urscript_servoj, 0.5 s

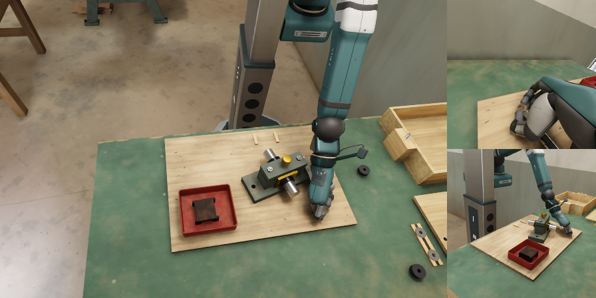R joints 95 59 89 -13 42, 32 -683 11, 38 -28 -88, -61 -79 -1, 7, tips 18 31 106, 18 63 108, 6 44 67. Torso joints 694. Base. Camera -306 -972 725, 7 57 -82, 100 -3 7
servoj([1.6606, 1.0299, 1.5601, -0.2344, 0.7337])
rq_move(235)
set_thumb([0.018, 0.031, 0.106])
set_index([0.018, 0.063, 0.108])
set_middle([0.006, 0.044, 0.067])
set_torso([0.694])
set_base([0.000, 0.000, 0.0000])

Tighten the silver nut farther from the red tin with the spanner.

servoj([1.6572, 1.0171, 1.5904, -0.2939, 0.7163])
rq_move(255)
set_thumb([0.018, 0.036, 0.103])
set_index([0.019, 0.056, 0.105])
set_middle([0.006, 0.045, 0.063])
set_base([0.000, 0.000, 0.0007])
